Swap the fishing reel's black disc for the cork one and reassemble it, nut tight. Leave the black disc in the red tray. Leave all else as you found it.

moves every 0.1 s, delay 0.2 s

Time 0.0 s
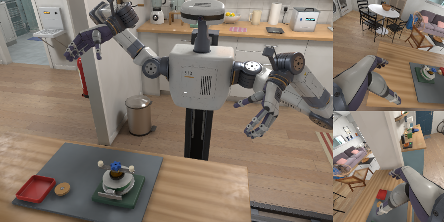C532 R430571448483557420402500521096t515488623i521606624m504606625r487607622l472604602e425559552 L560608407426567506492482598096t515512623i521394624m504394625r487393622l472396602e652628443

hold
Rm500498500
Ri498500500m500481499r500489501l500498501
Ri496500500m500456485r500458494l502476507
Ri495500500m502445462r502437467l506446496
Rm502459456r503449447l507439468
Ri498500500m502482469r502477457l505461455
Rl501489465
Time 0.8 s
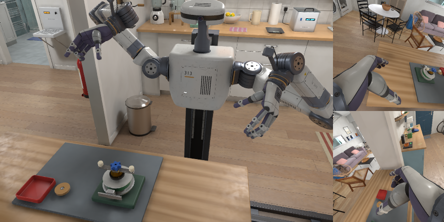C532 R430571448483557420402500521074t515488623i516605624m505548591r489543591l477550598e425559552 L560608407426567506492482598096t515512623i521394624m504394625r487393622l472396602e652628443

Rm500499494r500500496l500501484
Rm500500495r500500498l500501494
R500498500r500500495l501500497 L500498500
R500493500r500500498e500493500 L500493500e500493500
R500486500r500500498e500486500 L500486500e500486500
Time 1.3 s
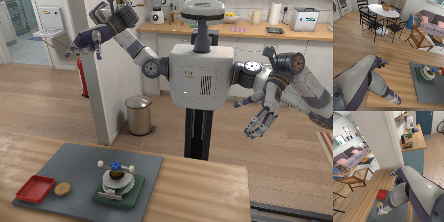C532 R430570448483557420402500521072t515488623i516605624m506544575r490540569l478539561e425559552 L560608407426567506492482598096t515512623i521394624m504394625r487393622l472396602e652628442

R500479500r500501499e500479500 L500479500e500479500
R500474501e501477500 L500474500e499476499
R500472500e502475500 L500472500e498474498
R500474500e501476500 L500474500e499476499
R500477500e500476500 L500476500e500477500
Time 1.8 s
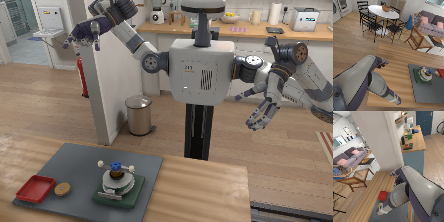C532 R430562448483557420402500522072t515488623i516605624m506544574r490540567l479539560e425552552 L560599407426567506492482598096t515512623i521394624m504394625r487393622l472396602e652621442

R500476500e500476500 L500476500e500476500
R500476500e500476500 L500476500e500476500
R500476500e500476500 L500476500e500476500
R500477500e500476500 L500477500e500477500
R500477500e500476500 L500477500e500477500
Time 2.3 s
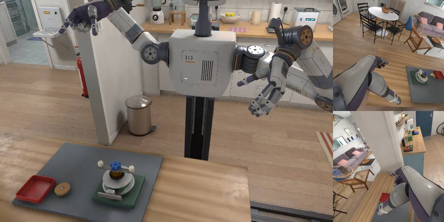C532 R430548448483557420402500521072t515488623i516605624m506544574r490540567l479539560e426538552 L560586407426567507492482598096t515512623i521394624m504394625r487393622l472396602e652607442

R500477500e500477500 L500477500e500477500
R500477500e500477500 L500477500e500476500
R500478500e500477500 L500478500e501477500
R500480500e499478500 L500480500e501478501
R500484500e498480499 L500484500e503481503
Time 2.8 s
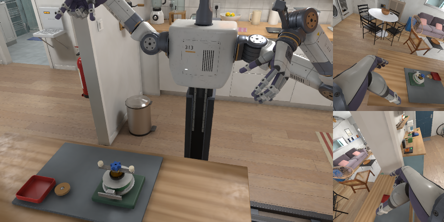C532 R430538448483557420402500521072t515488623i516605624m506544574r490540567l479539560e426529552 L560575407426567507492482598096t515512623i521394624m504394625r487393622l472396602e652598442

R500491500e498487499 L500491500e502488503
hold
hold
hold
hold
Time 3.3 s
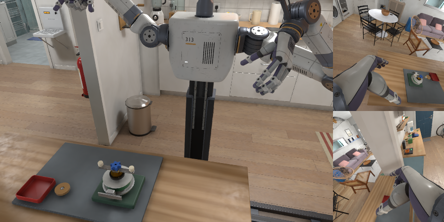C532 R430533448483557420402500521072t515488623i515605624m506544574r490540567l479539560e425521552 L560571407426567506492482598096t515512623i521394624m504394625r487393622l472396602e653591443

hold
B500502500
B500513500
B500528500
B500541500
B500543500
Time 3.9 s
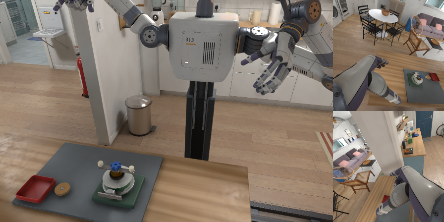C532 R430534448483557420402501521072t515488623i516605624m506544574r490540567l479539560e427521552 L560570407427568506492482598096t515512623i521394624m504394625r487393622l472396602e654591442

B500535500
B500518500
hold
hold
hold
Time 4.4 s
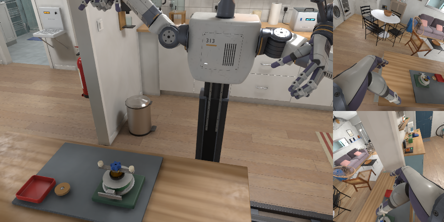C532 R452532443482557420402499522072t515488623i515605624m506544574r490540567l479539560e444521548 L581571402426567507492482598096t515512623i521394624m504394625r487393622l472396602e671591438

hold
hold
hold
hold
hold
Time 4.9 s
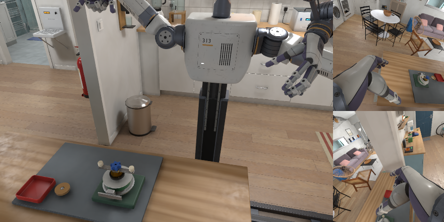C532 R449533444483557420402500521072t515488623i516605624m506544574r490540567l479539560e443521548 L578570403426567506492482598096t515512623i521394624m504394625r487393622l472396602e670591438

hold
hold
hold
R503500499500500499500
R501504498499499497500
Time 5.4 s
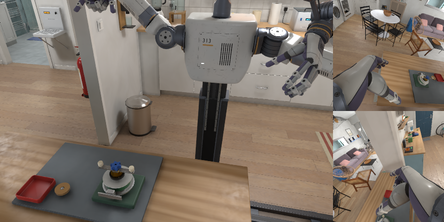C532 R448533444483557420402501522072t515488623i515606624m506544574r490540567l479539560e443521548 L577570403426567506492482598096t515512623i521394624m504394625r487393622l472396602e670591438

R501508496498497493500e496505501
R504513493497495489500e493508501
R509516490497493485500e491510501
R513519487496491481500e489514500
R517520485494490476500e487517501
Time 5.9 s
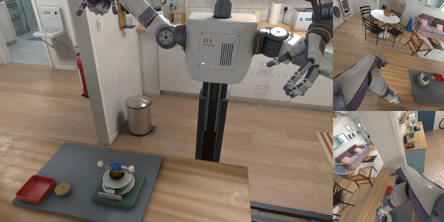C532 R450536442492556418402511517072t515488623i515605624m506544574r490540567l479539560e441524548 L577570403426567507492482598096t515512623i521394624m504394625r487393622l472396602e671591438

R520520484492489471500e485521501
R524519484491489466500e483524500
R529515484490488461500e481528499
R532508484489489458500e481530498
R534501485487490453500e480534498
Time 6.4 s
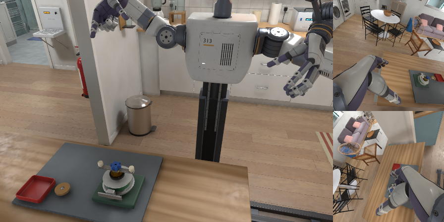C532 R461545435529541414416554498072t515488623i515606624m506544574r490540567l479539560e434534548 L578570403426567506492482598096t515512623i521394624m504394625r487393622l472396602e670591438

R532493486487491449500e481536497
R528484488487492444500e480541496
R520476490488493441500e482542494
R510470491488494437500e483546491
R497467491489496434500e485548488
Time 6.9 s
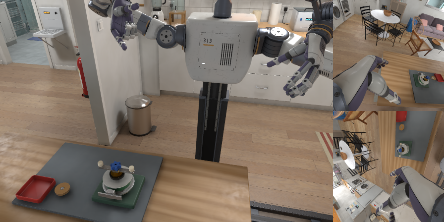C532 R477541428554486417484595473072t515488623i515606624m506544574r490540567l479539560e425550546 L578570403426567506492482598096t515512623i521394624m504394625r487393622l472396602e671591438

R482468490491498432500e486551487
R469474489494500431500e489550485
R456483486496501430500e492550483
R448497484499502430500e495548481
R442513480502504431500e497548481
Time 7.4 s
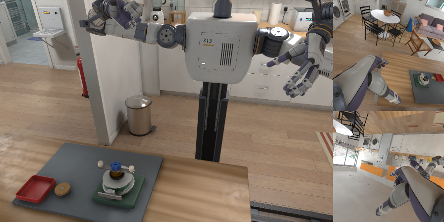C532 R469525423507435424576552462072t515488623i515606624m506544574r490540567l479539560e419573540 L578570403426567507492482598096t515512623i521394624m504394625r487393622l472396602e671591438

R443530479505504432500e501548478
R446547476508505434500e503546478
R455562476511506437500e505542479
R467573476513506440500
R480581478516506444500
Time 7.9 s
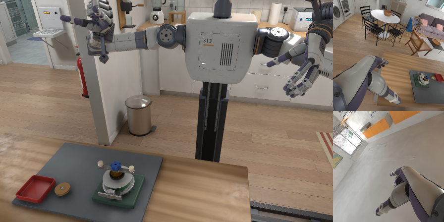C532 R440538413443473423579458456072t515488623i515606624m506544574r490540567l479539560e420594531 L578570403426567506492482598096t515512623i521394624m504394625r487393622l472396602e670591438

R494585481518506448500
R505587485520505451500
R513586486522505455500
R518582486523505459500
R525572488523504465500
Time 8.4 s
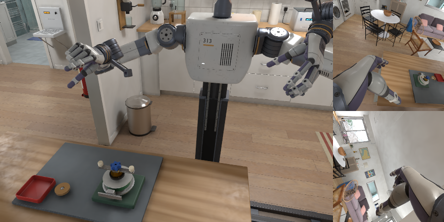C532 R435580404445549432519428433072t515488623i515606624m506544574r490540567l479539560e425611520 L578570403426567506492482598096t515512623i521394624m504394625r487393622l472396602e670591438

R531563492522502470500
R533552496521501475500e511512476
R532542499518500480500e509508479
R529533501516499484500
R524525502513499488500
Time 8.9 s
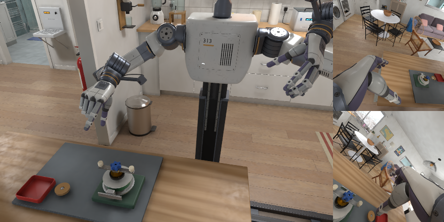C532 R447611401477588458485454412072t515488623i515606624m506544574r490540567l479539560e430619509 L578570403426567507492482598096t515512623i521394624m504394625r487393622l472396602e670591438

R517517502509499492500
R510510502505500496500
R505505501503500498500
hold
hold
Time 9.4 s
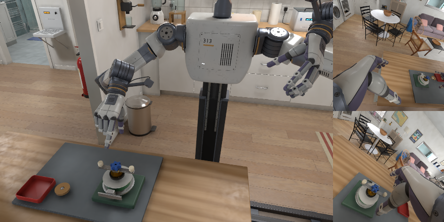C532 R459623403494597476480475405072t515488623i515606624m506544574r490540567l479539560e433622503 L578570403426567507492482598096t515512623i521394624m504394625r487393622l472396602e670591438

hold
R499507500t500510501i500490501
R499515500t500512501i500489501
R500521501t500513501
R500522501t500505500i500494500
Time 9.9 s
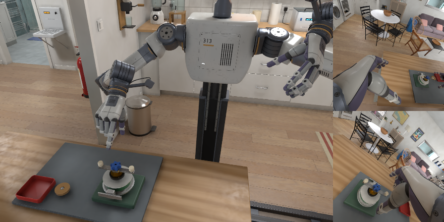C532 R459626403495597477480476405059t515496624i516597625m506544574r490540567l479539560e434623504 L578570403426567507492482598096t515512623i521394624m504394625r487393622l472396602e670591438

R500522500499500500500t500504501i500494501
R499521500t500512501i500486501m500500498r500500498l500501498
R500521500t500502500i500499500m501500500r500500499l500500499
R500519500m500500501
R500513500r500500501l500500501
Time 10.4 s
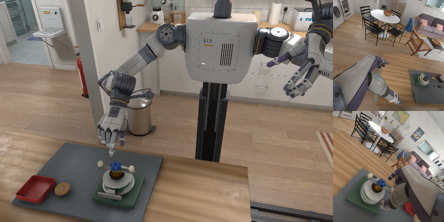C532 R459636403495597476479475405041t515508625i516584626m506544573r490540565l479539559e435626509 L578570403426567507492482598096t515512623i521394624m504394625r487393622l472396602e670591438

hold
hold
hold
R505503509
R509507517
R510513517
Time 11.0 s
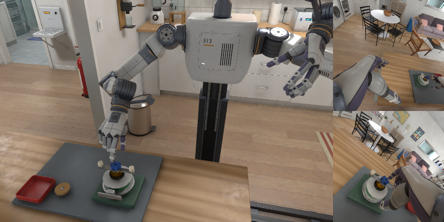C532 R459639403495597476479475405048t515504625i516590625m506544575r490540566l478539560e436627510 L578570403426567506492482598096t515512623i521394624m504394625r487393622l472396602e670591438

R506514509
R500511502
R496508500
R491507497
R488507495i500496501
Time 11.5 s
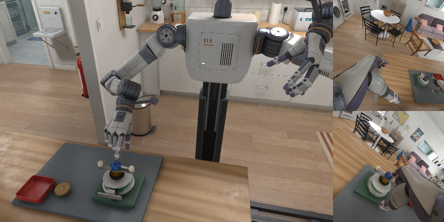C532 R462643408495596474480474406050t515504625i515593625m506544575r490540566l478539560e436629515 L578570403426567506492482598096t515512623i521394624m504394625r487393622l472396602e670591438

R487507493503501500500i499496501
R486508490
R489509485
R493510481i497503500
R501506480i498505500
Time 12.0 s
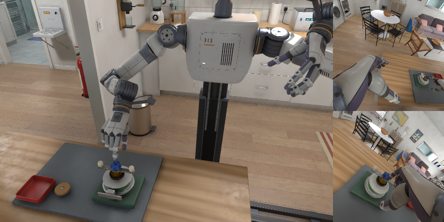C532 R459642406494596473480473406046t515504625i517586626m506544575r490540566l478539560e435628515 L579570404426567506492482598096t515512623i521394624m504394625r487393622l472396602e671591438

R510503483i500510500
R518502488i501509499
R521500494i503506499
R520499503
R516499510i503499500
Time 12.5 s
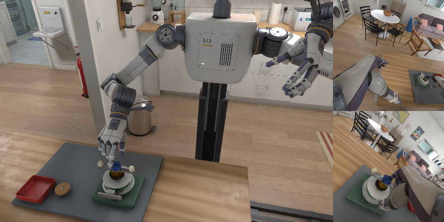C532 R460645399494597476478475405050t515504625i512594625m506544575r490540566l478539560e439631507 L577570403426567507492482598096t515512623i521394624m504394625r487393622l472396602e670591438

R510499515i502496501e497498509
R504500517i502494501e493495513
R497500517i500492501e491494516
R490500515i499490501
R482500511i498489501
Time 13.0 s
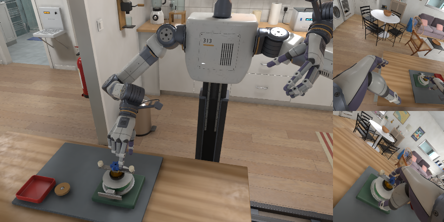C532 R466644403495597476479475405052t515504625i518598625m506544575r490540566l478539560e439631509 L578570402426567507492482598096t515512623i521394624m504394625r487393622l472396602e671591438

R478501505
R480501497i498499500
R484501490i497502500
R491500485i497504500
R496500483i497505500
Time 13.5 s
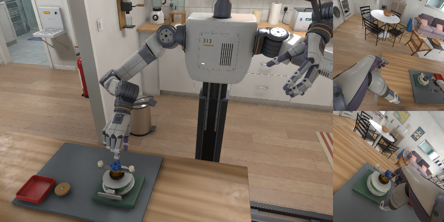C532 R459644408495597476479476405046t515504625i517586626m506544575r490540566l478539560e435628515 L577570403426567506492482598096t515512623i521394624m504394625r487393622l472396602e670591438

R503500483i498507499
R509500483i500511499
R517500487i501511499
R521499494i503507499
R521499502
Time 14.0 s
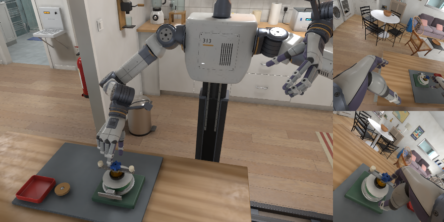C532 R458644400494597476478476405048t515504625i512590625m506544575r490540566l478539560e438629508 L577570403427568506492482598096t515512623i521394624m504394625r487393622l472396602e670591438

R517499509
R511500514i502498501
R505500517i502496501
R498500517i502493502
R492500516i499490502
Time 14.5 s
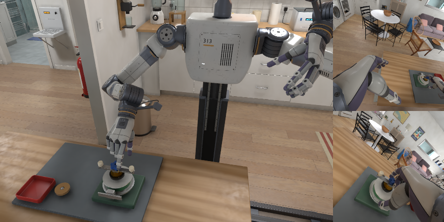C532 R465644402494597476479476405052t515504625i515598624m506544575r490540566l478539560e439631508 L578570403426567506492482598096t515512623i521394624m504394625r487393622l472396602e670591438

R484500512i497488501
R478501507i495488501
R476502499i494493500
R481502492i497499500
R489500486i498502500
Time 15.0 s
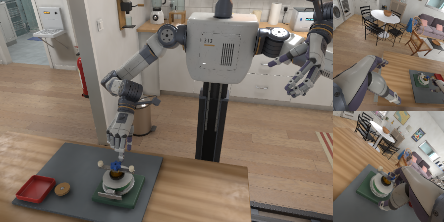C532 R462643408494597476480475405047t515504625i517587626m506544575r490540566l478539560e436628515 L578570403426567506492482598096t515512623i521394624m504394625r487393622l472396602e671591438

R496499483i499505499
R503500483i499507499
R508500484i500509499
R515500487i501512500
R520499491i503509500
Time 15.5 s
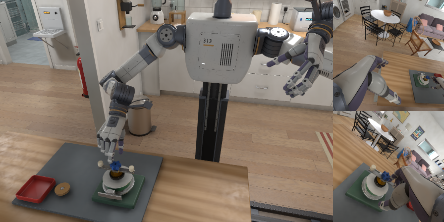C532 R456644403494597477479476405044t515504625i513581625m506544575r490540566l478539560e436628511 L578570403426567506492482598096t515512623i521394624m504394625r487393622l472396602e670591438

R516499496
Ri504501500
Ri503499500
Ri502498500
Ri501496500
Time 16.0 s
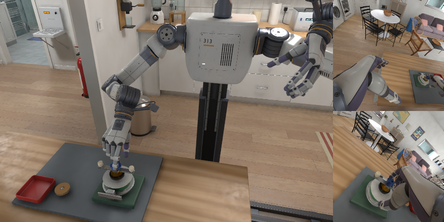C532 R462644399494597476479476405051t515504625i515595625m506544575r490540566l478539560e439630506 L578570403426567506492482598096t515512623i521394624m504394625r487393622l472396602e670591438

R504500502
R510500506i500495501
R512500511
R509500515i500495501
R502499517i499494501
